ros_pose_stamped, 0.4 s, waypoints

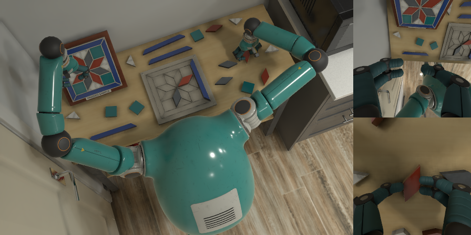R 436 -406 9, 0 1 -100, -7 100 1, 28, tips 0 -25 129, 12 21 130, -12 21 130. L 395 330 368, 0 0 -100, 0 -100 0, 32, tips 0 25 129, 12 -24 131, -12 -24 131. Base. Camera -371 125 1649, 36 -7 -93, -34 -94 -6
right_pose: {position: {x: 0.4358, y: -0.4061, z: 0.0089}, orientation: {x: 0.036, y: -0.999, z: -0.004, w: 0.002}}
right_gripper: {position: 0.0283}
right_thumb: {thumb_x: 0.0000, thumb_y: -0.0245, thumb_z: 0.1291}
right_index: {index_x: 0.0115, index_y: 0.0209, index_z: 0.1301}
right_middle: {middle_x: -0.0115, middle_y: 0.0209, middle_z: 0.1302}
left_pose: {position: {x: 0.3951, y: 0.3298, z: 0.3680}, orientation: {x: 1.000, y: 0.000, z: 0.002, w: 0.002}}
left_gripper: {position: 0.0322}
left_thumb: {thumb_x: 0.0000, thumb_y: 0.0253, thumb_z: 0.1294}
left_index: {index_x: 0.0115, index_y: -0.0240, index_z: 0.1307}
left_middle: {middle_x: -0.0115, middle_y: -0.0240, middle_z: 0.1307}
base: {forward: 0.0000, left: 0.0000, turn_left: 0.000}

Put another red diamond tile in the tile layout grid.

right_pose: {position: {x: 0.4352, y: -0.4032, z: 0.0292}, orientation: {x: 0.036, y: -0.999, z: -0.004, w: 0.002}}
right_gripper: {position: 0.0133}
right_thumb: {thumb_x: 0.0000, thumb_y: -0.0211, thumb_z: 0.1281}
right_index: {index_x: 0.0115, index_y: 0.0187, index_z: 0.1295}
right_middle: {middle_x: -0.0115, middle_y: 0.0180, middle_z: 0.1294}
left_pose: {position: {x: 0.3952, y: 0.3297, z: 0.3680}, orientation: {x: 1.000, y: 0.000, z: 0.000, w: 0.000}}
left_gripper: {position: 0.0320}
left_thumb: {thumb_x: 0.0000, thumb_y: 0.0253, thumb_z: 0.1296}
left_index: {index_x: 0.0115, index_y: -0.0239, index_z: 0.1308}
left_middle: {middle_x: -0.0115, middle_y: -0.0239, middle_z: 0.1308}
base: {forward: -0.0002, left: -0.0004, turn_left: 0.000}
